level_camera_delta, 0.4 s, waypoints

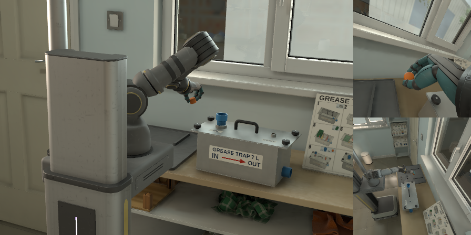R 77 470 1902, 2 82 58, 84 -33 44, 21, tips 13 22 105, 18 55 105, 4 55 106. Base. Camera 692, 1 28 96, 100 -3 0

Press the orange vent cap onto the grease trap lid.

R636470417499532497485t500507499i500496499m499497499 B500500500
